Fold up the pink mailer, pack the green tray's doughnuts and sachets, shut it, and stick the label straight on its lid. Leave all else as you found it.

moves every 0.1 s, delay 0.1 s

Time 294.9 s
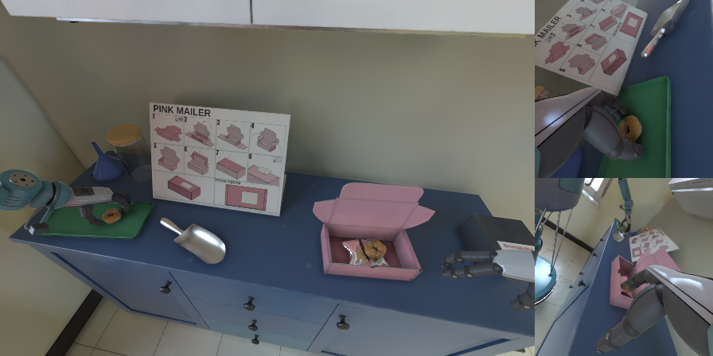C544 R600611287491599506414489550096t515488623i521606624m504606625e630559205 L383636349493599511425503434062t515491625i521415625m504415625e371554268 E510544

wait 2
Lt500497500i500504501m500503501
Lt500492500i500506501m500509501
Lt500496500i500505500m500505500
Lt500496500i500504500m500506500
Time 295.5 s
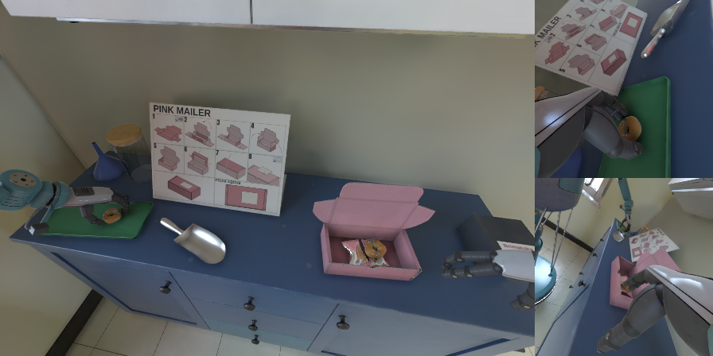C544 R600611287491599506414489550096t515488623i521606624m504606625e630559205 L383636349493599511425502434051t515486625i521420626m504421626e371554268 E510544

Lt500496500i500505500
Lm500503500
Lt500500499i500501500
Lt500497499i500502499m500503499
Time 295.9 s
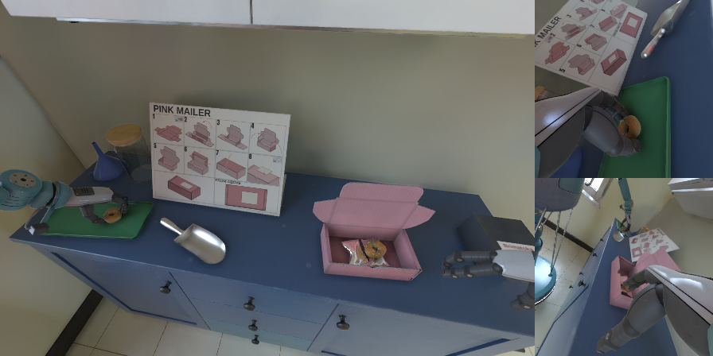C544 R600611287491599506414489550096t515488623i521606624m504606625e630559205 L383635349493599511425502434045t515484624i521424626m504424626e371554268 E510544

hold
Lt500496500i500503500
hold
hold
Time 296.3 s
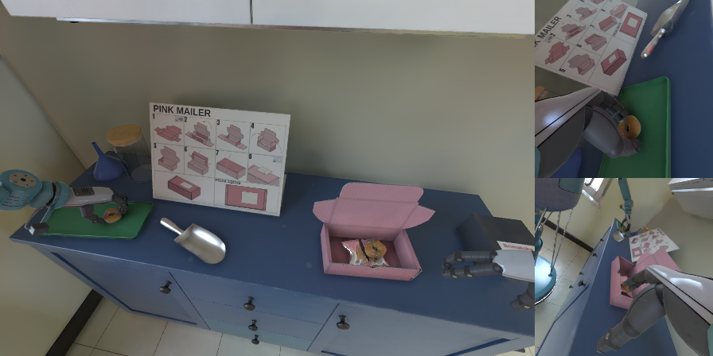C544 R600611287491599506414489550096t515488623i521606624m504606625e630559205 L383635349493599511425502434043t515483624i521426626m504425625e371554268 E510544

Lt500496500m500503500
L500497500
L500492500
L499486499t500498500
L499481498
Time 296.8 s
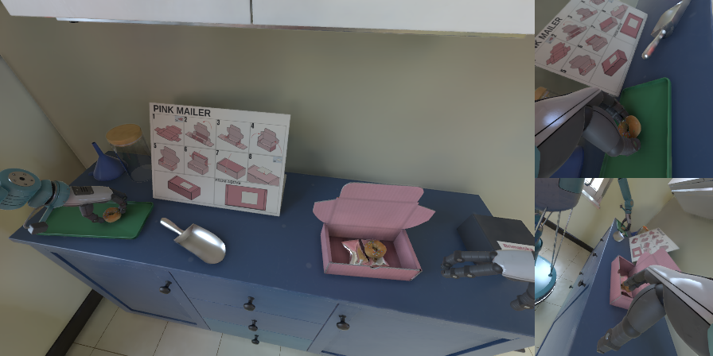C544 R600611287491599506414489550096t515488623i521606624m504606625e630559205 L383633349493599511425503434042t515482624i521426626m504425626e371553267 E510544

L499475495t500499500
L499474494
L499484496i500500499m500501500
L500495499
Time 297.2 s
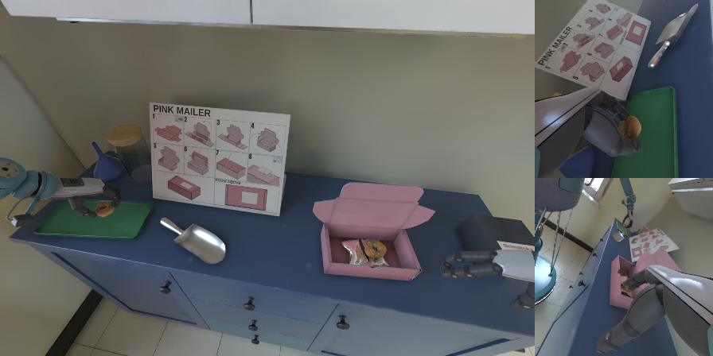C544 R600611287491599506414489550096t515488623i521606624m504606625e630559205 L383624347493599511425502434042t515483625i521426626m504426626e368548263 E510544

Li500499500
Lt499499500
hold
hold
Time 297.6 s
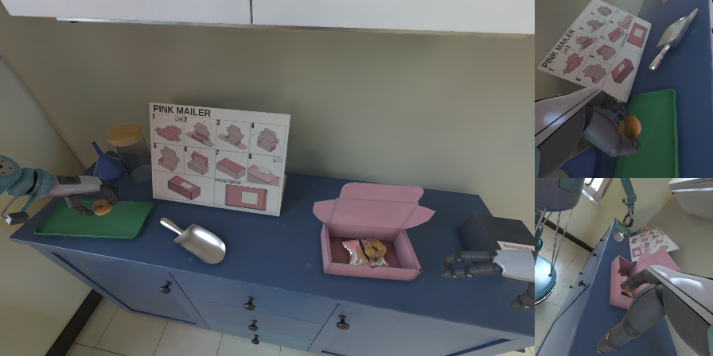C544 R600611287491599506414489550096t515488623i521606624m504606625e630559205 L383623347493599511425502434043t515483625i521425625m504425626e368548263 E510544

L516494490501503500500t500499500
L532488480502505501500
L539485475503507502500
L540485476503507502500
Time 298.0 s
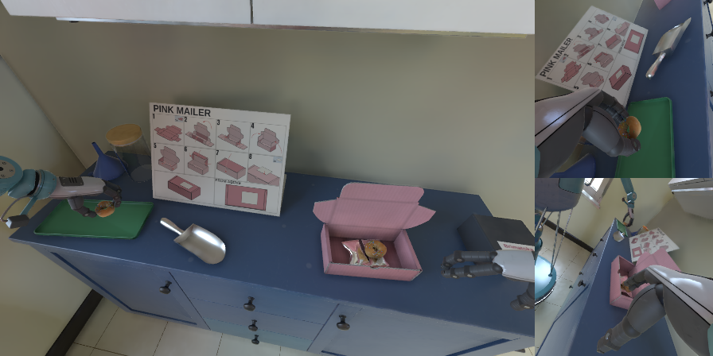C544 R600611287491599506414489550096t515488623i521606624m504606625e630559205 L393619341492599514421503439043t515483625i521425625m504425626e366543257 E510544

L545488478502508501500
L553491480501509500500
L560493481501510500500
L564493483501511500500
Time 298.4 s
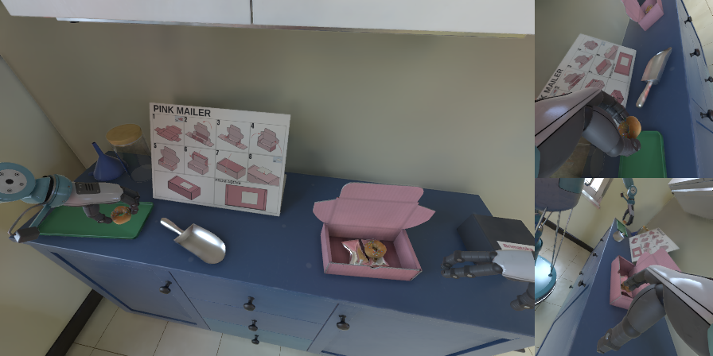C544 R600611287491599506414489550096t515488623i521606624m504606625e630559205 L412615333493598518415503448043t515483625i521425625m504425626e365541255 E510544

L565494484500511500500
L565495484500511500500
L565496486501511500500e512518530
L566497488501511500500
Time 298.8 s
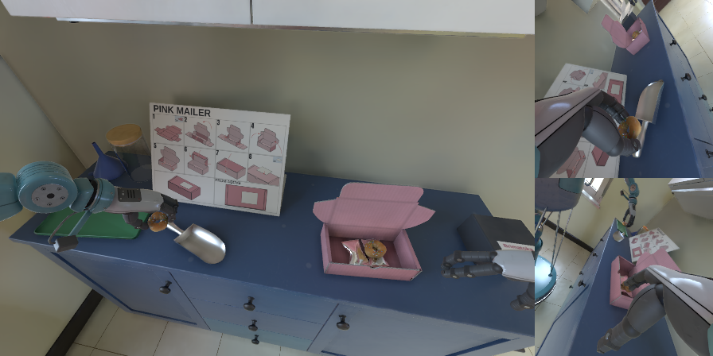C544 R600611287491599506414489550096t515488623i521606624m504606625e630559205 L439613326495598520407503462043t515483625i521425625m504425626e369548264 E510544

L566498489501511500500
L566500489501510500500
L566500489501510499500
L567499490501511499500
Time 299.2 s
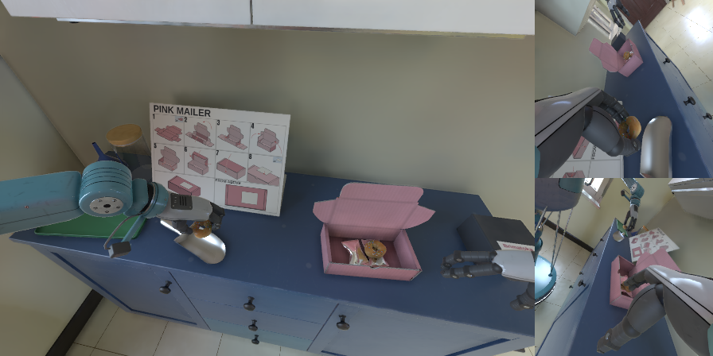C544 R600611287491599506414489550096t515488623i521606624m504606625e630559205 L471612320499598522402503479043t515483625i521425625m504425626e381559282 E510544

L567499493501511500500e548521542
L567499495501511500500e554516540
L567499496501511500500
L567499497501510499500
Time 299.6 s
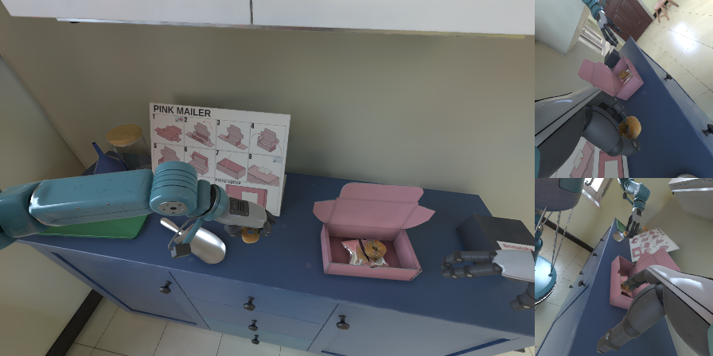C544 R600611287491599505414489550096t515488623i521606624m504606625e630559205 L496612318502597523400503493043t515483625i521425625m504425626e404567298 E510544

L567499497501510499500
L567500498501510499500
L567502501502506499500
L566505505502503499500
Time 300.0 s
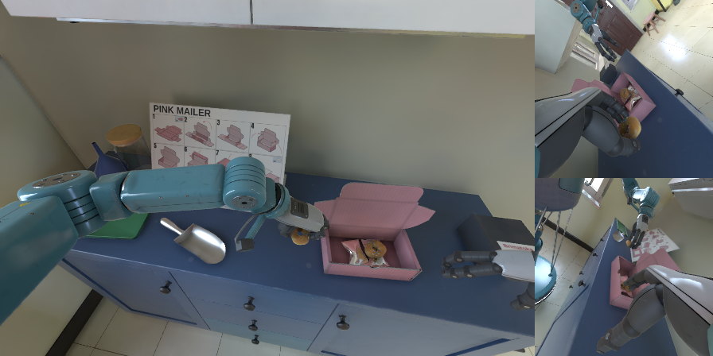C544 R600611287491599505414489550096t515488623i521606624m504606625e630559205 L525612317505597524400504507043t515483625i521425625m504425626e431570306 E510544

L560512506e559501501
L551519505501500499500
L533530503
L516538501
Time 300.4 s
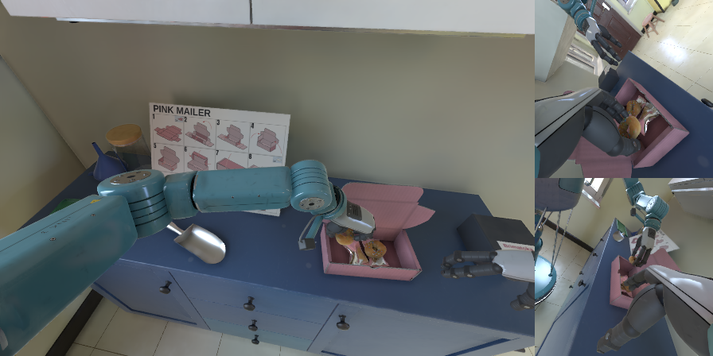C544 R600611287491599505414489550096t515488623i521606624m504606625e630559205 L549618319506597525400504509043t515483625i521425625m504425626e452572305 E510544

L505536501
L501526501
L499514500
hold
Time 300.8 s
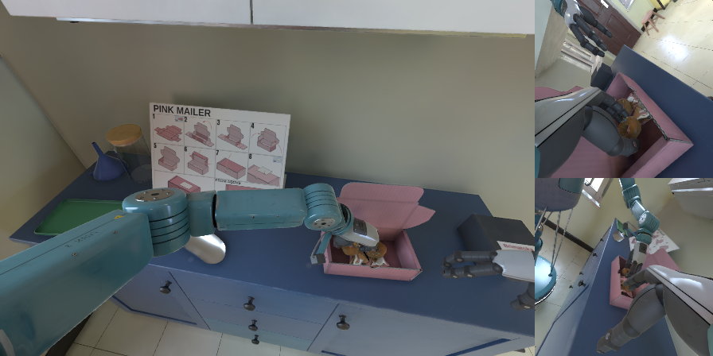C544 R600611287491599506414489550096t515488623i521606624m504606625e630559205 L552631319506597525400504509043t515483625i521425625m504425626e454578301 E510544

L499501500
hold
hold
hold
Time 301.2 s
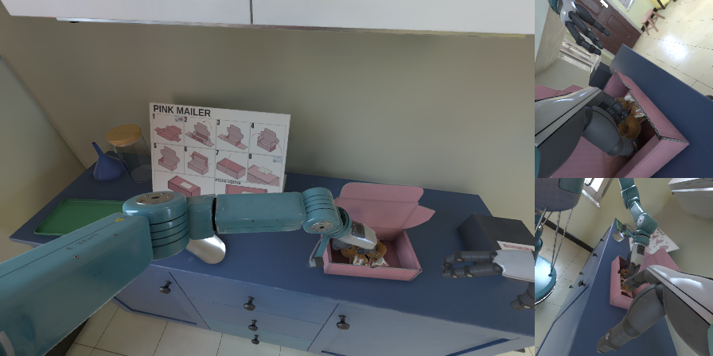C544 R600611287491599506414489550096t515488623i521606624m504606625e630559205 L551631319506597525400504508043t515483625i521425625m504425626e454578301 E510544

hold
R501500502498503502500t500511502i500495501m500495500 L502500501m500501500
R502500504496505504500t500517502i500489501m500489500 L503501500t500501500m500501500
R502499505495506505500t500516501i500488501m500488500 L503501500i500499500m500499500
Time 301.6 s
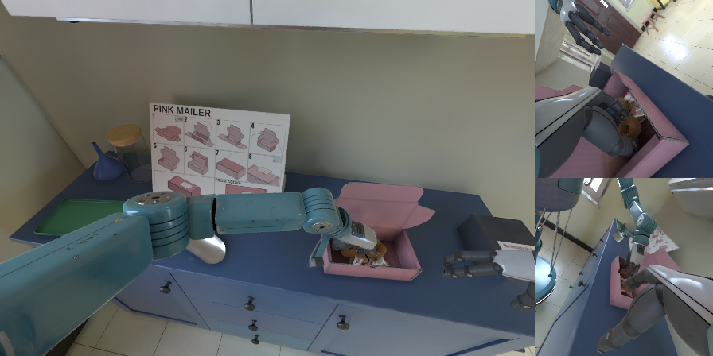C544 R600611288489599504416489553094t515494624i521602625m504603625e630559206 L552631319506597525400504509043t515483625i521425625m504425626e455578301 E510544

R502499505495506506500t500512500i500489500m500488500 L502501500t500502500i500498500m500498500
R502500505496506506500t500511500i500489500m500488500 Lt500503500i500497500m500497500
R502501505496506505500t500513500i500489500m500488500 L501498500t500503500i500496500m500496500
R502500505495506505500t500513500i500489500m500488500 L500489500t500505500i500495500m500494500
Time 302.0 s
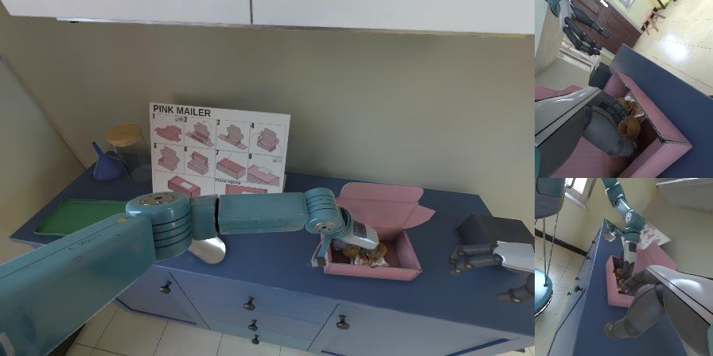C544 R601611290480598498423486562057t515513625i521585626m504585625e630562208 L553632319506597525400504508049t515486625i521422625m504422626e455578301 E510544

R502499505495506505500i500489500m500488500 L500478499t500503500
R502500504495507505500t500502500i500490500m500490500 L498468500500501499500t500501500m500497499
R502500504496507505500t500502500i500494500m500495500 L494465501500501496500i500499500
R502500505496506505500t501503499i500497499 L485475504500503487500
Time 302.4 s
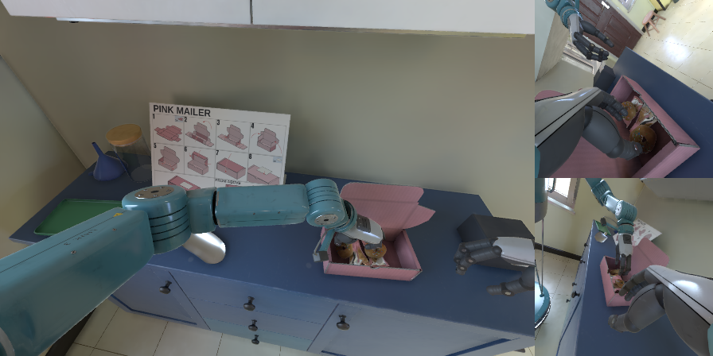C544 R601611292473596494429485569038t515520625i521573626m504573625e629564210 L552621319508596526401506509055t515489625i521419625m504418625e452573304 E510544

R502500505495506505500t501516496i500490497m500495498 L477489505500506480500
R501500505495506505500t500502500i500497500m500498500 L472496506500507476500e445513495
R501500504496506505500t501509498i500493499m500496499 L473496506500506477500
Rt500493502i500505502m500502501 L483498504500504485500m500501500
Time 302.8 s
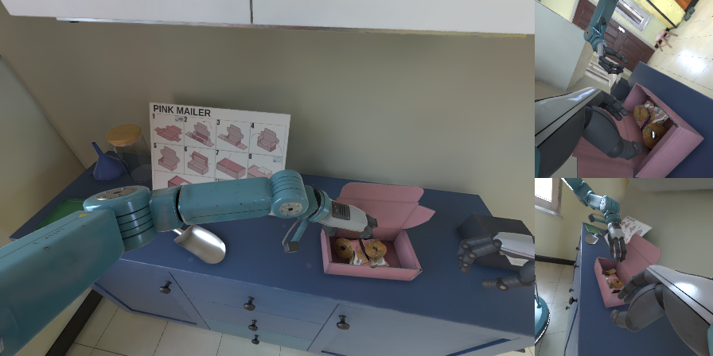C544 R602610293464593490438484577024t515529623i521566625m504570625e629566212 L542615322541588523409537518055t515488625i521419625m504418625e431578303 E510544

R501500501499501501500t500494501i500505501
L500501500
hold
hold
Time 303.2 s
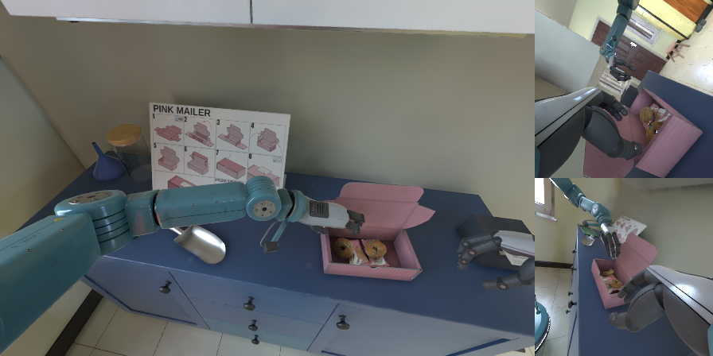C544 R602610294463592489439485578033t515523624i521571626m504571625e629566212 L541615322545586523411542519055t515488625i521419625m504418625e428578302 E510544

hold
B499497501
B497487503
B493473507
B489461510
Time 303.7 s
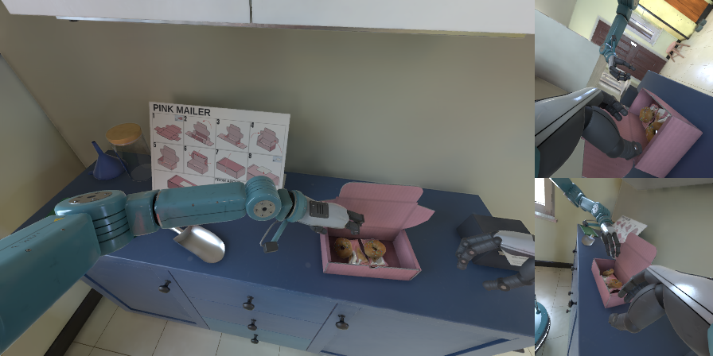C544 R602610294463592489439485578034t515523624i521571626m504572625e630566212 L541615322546586523411542519055t515488625i521419625m504418625e429578302 E510544

B487451513
B486445514
B485442515
B485444514
